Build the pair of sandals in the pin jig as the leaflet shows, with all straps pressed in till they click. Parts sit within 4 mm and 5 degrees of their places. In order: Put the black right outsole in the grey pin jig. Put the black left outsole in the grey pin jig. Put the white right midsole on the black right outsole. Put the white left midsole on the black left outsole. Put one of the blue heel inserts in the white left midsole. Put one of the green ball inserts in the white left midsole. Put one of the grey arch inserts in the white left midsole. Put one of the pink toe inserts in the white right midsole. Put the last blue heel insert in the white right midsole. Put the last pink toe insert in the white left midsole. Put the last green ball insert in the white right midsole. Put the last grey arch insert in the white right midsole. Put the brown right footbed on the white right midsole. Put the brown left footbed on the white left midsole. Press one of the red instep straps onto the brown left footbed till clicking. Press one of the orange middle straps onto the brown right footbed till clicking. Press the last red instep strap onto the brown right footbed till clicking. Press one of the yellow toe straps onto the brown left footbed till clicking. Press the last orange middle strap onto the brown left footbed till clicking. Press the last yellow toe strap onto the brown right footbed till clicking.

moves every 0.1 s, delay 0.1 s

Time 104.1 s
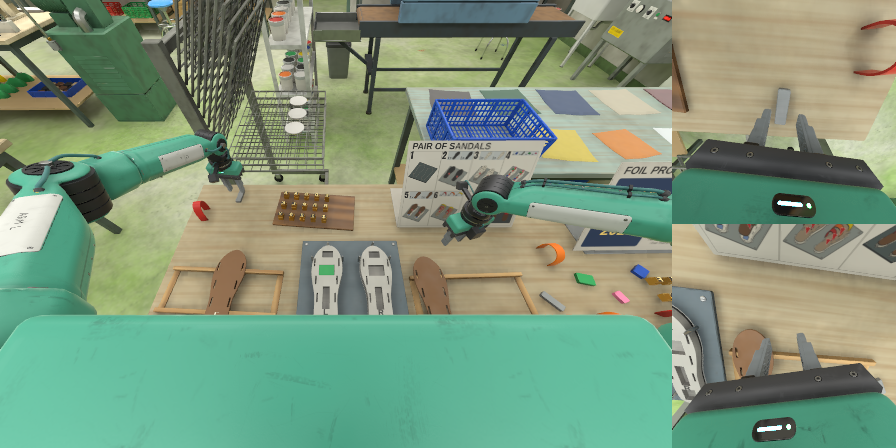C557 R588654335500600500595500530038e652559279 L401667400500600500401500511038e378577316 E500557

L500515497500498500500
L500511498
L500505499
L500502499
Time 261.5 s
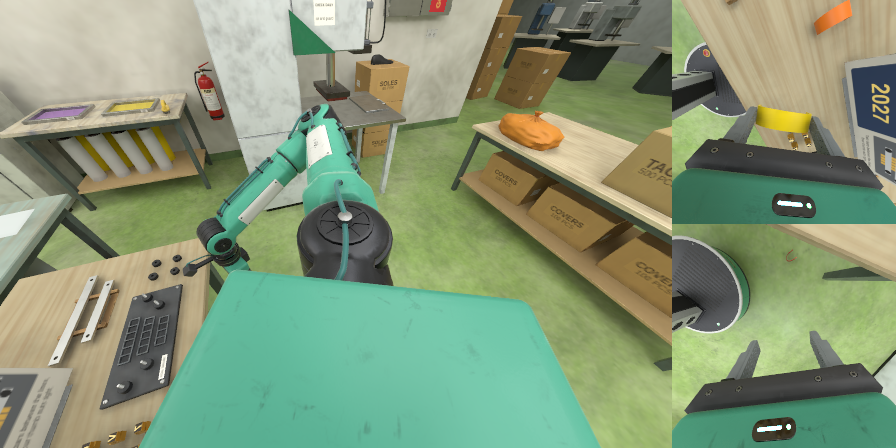C546 R426658341500600500425500566074e491561393 L395633205500600499402500520078e406573113 E417546

B443456580
B445458577
B447460574
B450463569
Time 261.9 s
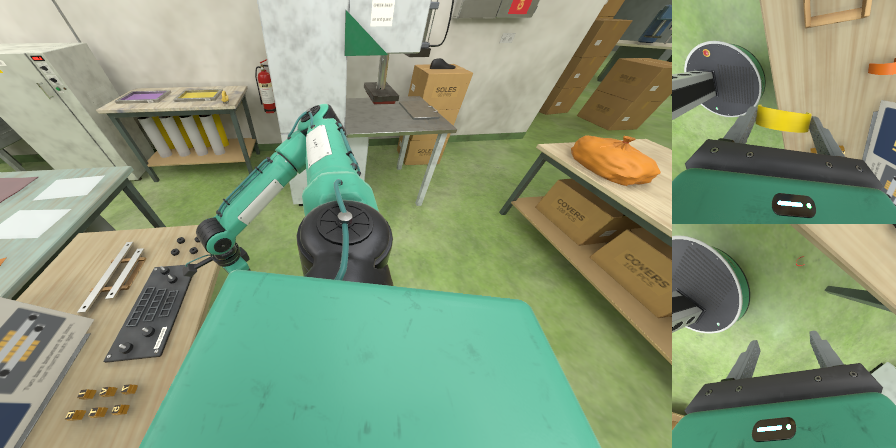C546 R426658341500600500425500566074e490561393 L395633205500600499402500520078e406573113 E417546

B454466564
B459470556
B464474549
B469479541
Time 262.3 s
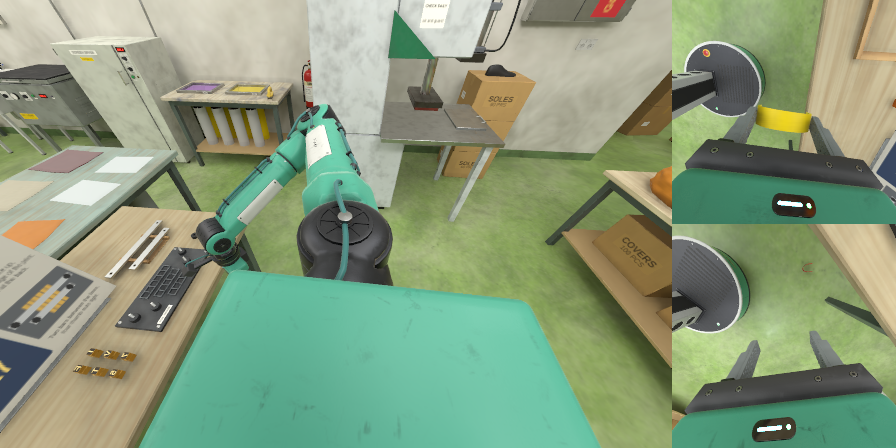C546 R426658341500600500425500566074e490561393 L395633205500600499402500520078e405573113 E417546

B476484532
B484489521
B492494512
hold
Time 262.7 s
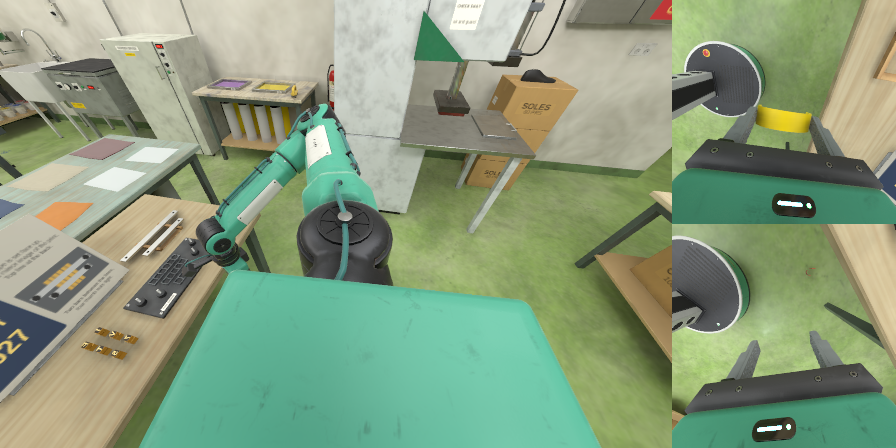C546 R425658341500600500425500566074e490561393 L394633204500600499402500520078e405573112 E417546

hold
hold
hold
hold
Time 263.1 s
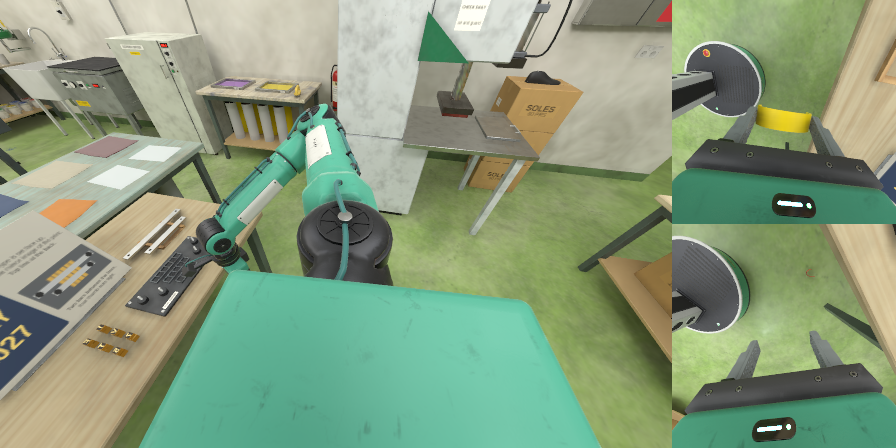C546 R426659341500600500425500566074e491561393 L395634205500600499402501520078e407573113 E417546

hold
hold
hold
hold
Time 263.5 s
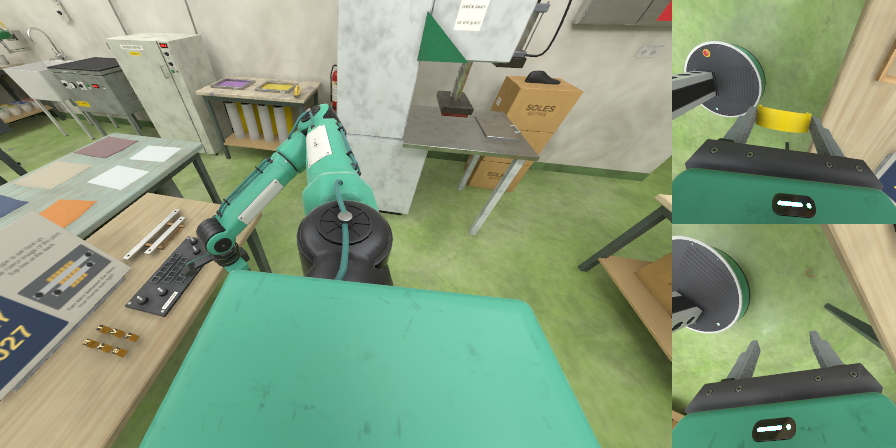C546 R426658341500600500425500566074e491561393 L395633205500600499402500520078e406573112 E417546

hold
E502500
E517500
E544500
E578500
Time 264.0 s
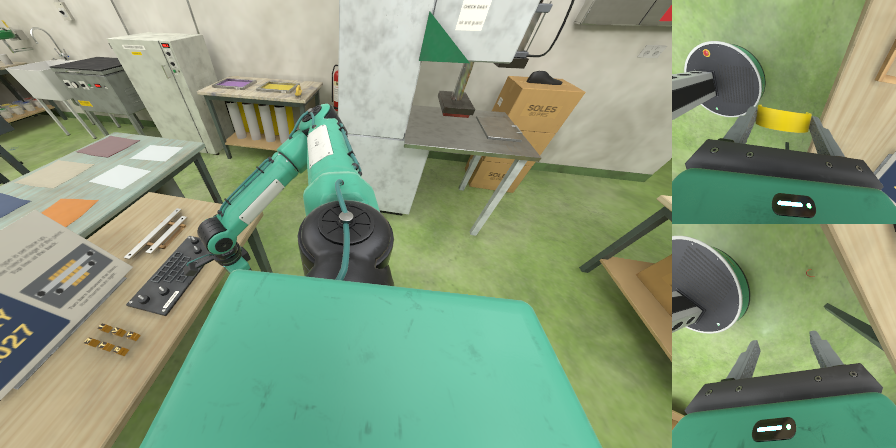C546 R428658342500600500426500568074e493561393 L395633206500600499402500522078e404573114 E418546

E610500
E634500
E644500
E640500
